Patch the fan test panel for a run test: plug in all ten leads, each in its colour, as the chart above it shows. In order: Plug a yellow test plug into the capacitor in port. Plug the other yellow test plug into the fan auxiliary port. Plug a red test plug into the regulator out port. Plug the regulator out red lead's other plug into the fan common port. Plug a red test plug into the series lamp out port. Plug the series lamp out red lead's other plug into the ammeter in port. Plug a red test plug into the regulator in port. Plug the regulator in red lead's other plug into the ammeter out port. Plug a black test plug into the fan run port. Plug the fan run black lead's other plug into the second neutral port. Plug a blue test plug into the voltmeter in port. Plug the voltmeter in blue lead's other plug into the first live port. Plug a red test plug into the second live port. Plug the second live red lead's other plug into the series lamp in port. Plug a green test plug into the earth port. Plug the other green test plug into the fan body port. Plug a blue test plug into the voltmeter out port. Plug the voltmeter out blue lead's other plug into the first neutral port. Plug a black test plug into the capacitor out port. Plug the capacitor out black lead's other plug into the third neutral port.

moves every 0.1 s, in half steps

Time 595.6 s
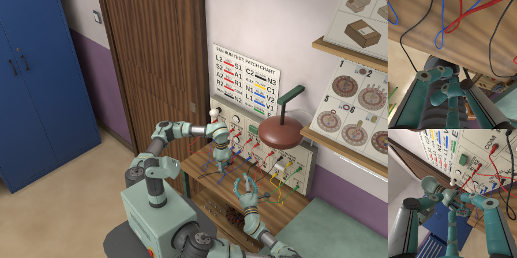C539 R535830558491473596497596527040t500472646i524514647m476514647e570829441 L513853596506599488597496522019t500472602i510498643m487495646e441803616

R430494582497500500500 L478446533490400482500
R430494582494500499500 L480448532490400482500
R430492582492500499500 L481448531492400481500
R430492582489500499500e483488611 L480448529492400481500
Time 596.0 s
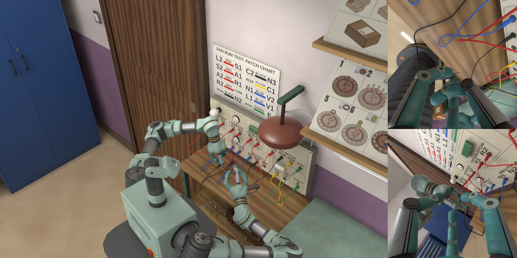C539 R525830571491474596497597526040t500472646i524514647m476514647e567831456 L510845601521597491573491567019t500472601i510498643m487495646e431805618

R430492582486500499500 L481448531492400481500
R431494580486500499500 L480448529490400482500
R437498581486502499500 L483450527492404484500
R444506580486502499500 L485452526492408484500e484506500
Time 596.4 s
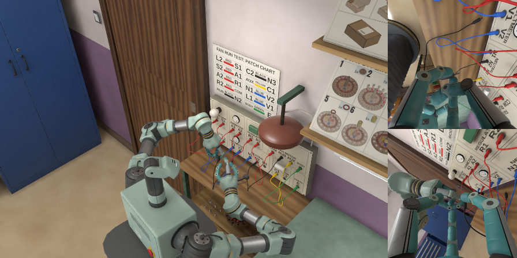C539 R514830584490481598498598519040t500472646i524514647m476514647e564829472 L508838606533595501530489595019t500472602i510498643m487495646e424806618

R459516579 L488462520494426487500
R472526573493500498500 L492470515497444490500
R483528561 L495480507498466494500
R490524545497500500500
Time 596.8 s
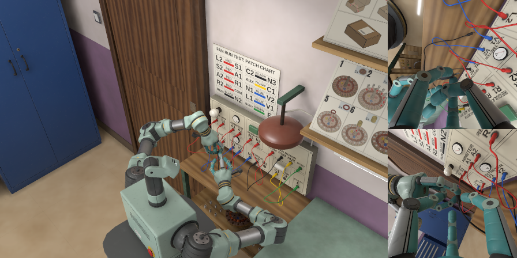C539 R509833595491485598499599515040t500472646i524514647m476514647e558829484 L506833610536593510496491600019t500472601i510498643m487495646e423806618

R496514527 L499492498
hold
hold
hold
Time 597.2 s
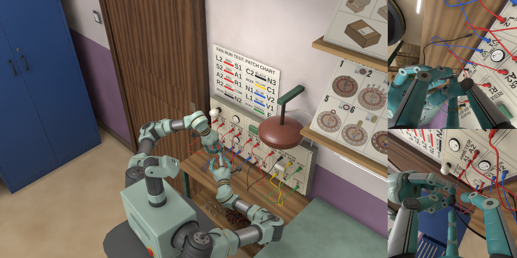C539 R509835599491486599499599514040t500472646i524514647m476514647e556830486 L506832610536592511493491599019t500472601i510498643m487495646e423806618

hold
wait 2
L501498494
hold
hold
